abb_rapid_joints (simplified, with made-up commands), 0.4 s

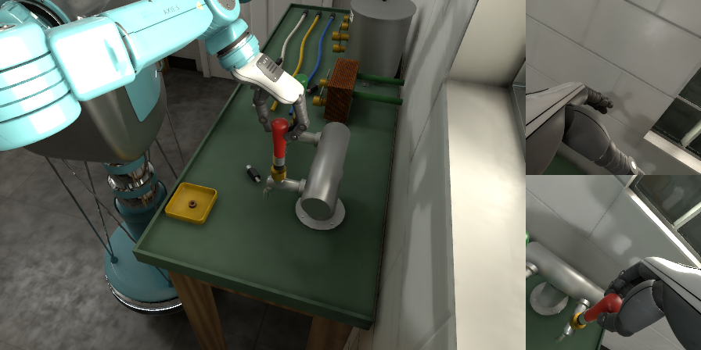R joints 130 58 -117 129 69 -81 93, 456 -263 298, -1 1 -100, 93 -37 -1, 22, tips 15 29 124, 23 66 125, 7 66 125. L joints 77 7 -28 123 30 -102 108, 486 -4 551, 36 -86 -35, -92 -38 -1, 96, tips 15 12 123, 21 -106 124, 4 -106 125. Torso joints 336. Base. Camera 453 -746 704, -4 68 -74, 100 4 -2
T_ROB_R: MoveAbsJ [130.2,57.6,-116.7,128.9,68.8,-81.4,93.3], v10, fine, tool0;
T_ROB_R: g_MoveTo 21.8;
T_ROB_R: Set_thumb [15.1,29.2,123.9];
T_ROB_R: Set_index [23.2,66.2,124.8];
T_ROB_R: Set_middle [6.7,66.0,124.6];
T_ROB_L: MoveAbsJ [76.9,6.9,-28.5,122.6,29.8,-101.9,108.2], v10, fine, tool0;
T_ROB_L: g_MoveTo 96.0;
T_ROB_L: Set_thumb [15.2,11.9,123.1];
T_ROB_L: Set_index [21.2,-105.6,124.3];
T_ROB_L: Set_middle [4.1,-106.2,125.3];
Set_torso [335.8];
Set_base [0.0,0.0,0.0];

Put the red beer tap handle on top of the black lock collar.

T_ROB_R: MoveAbsJ [127.2,37.2,-117.6,111.5,88.7,-104.4,143.0], v300, fine, tool0;
T_ROB_R: g_MoveTo 6.8;
T_ROB_R: Set_thumb [17.3,44.4,119.6];
T_ROB_R: Set_index [22.0,58.7,122.7];
T_ROB_R: Set_middle [6.5,60.6,123.2];
T_ROB_L: MoveAbsJ [76.8,6.9,-28.5,122.6,29.8,-101.8,108.2], v10, fine, tool0;
